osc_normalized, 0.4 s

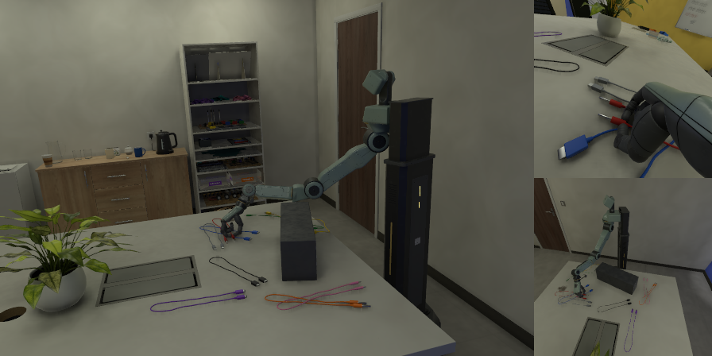R 442 683 749, -33 13 -93, 37 93 0, 0, tips 23 44 128, 25 70 130, 8 52 79, -13 49 71. Base. Camera -1241 1668 1574, 78 -57 -26, -60 -80 -5

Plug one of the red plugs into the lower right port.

[-0.001, 0.001, 0.029, 0.000, 0.000, 0.000, 0.99, 0.001, 0.030, -0.017, 0.000, -0.025, -0.017, 0.000, 0.006, -0.007, 0.000, 0.010, -0.014, 0.000, 0.000, 0.000]
